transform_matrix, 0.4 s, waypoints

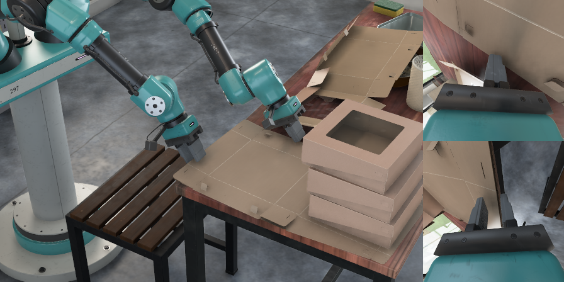R 793 -69 771, 50 9 -86, -86 -9 -51, 26. L 950 183 767, 57 13 -81, -81 -7 -58, 0. Camera 1794 -1167 1835, -54 63 -57, 77 64 -2
right matrix: 0.124 -0.858 0.499 0.793 -0.992 -0.091 0.091 -0.069 -0.033 -0.506 -0.862 0.771; gripper: 0.026
left matrix: 0.130 -0.810 0.572 0.950 -0.990 -0.070 0.126 0.183 -0.062 -0.582 -0.811 0.767; gripper: 0.000

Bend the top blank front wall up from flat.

right matrix: 0.124 -0.859 0.496 0.791 -0.992 -0.091 0.089 -0.070 -0.031 -0.503 -0.864 0.771
left matrix: 0.125 -0.814 0.568 0.950 -0.991 -0.072 0.114 0.183 -0.052 -0.577 -0.815 0.765
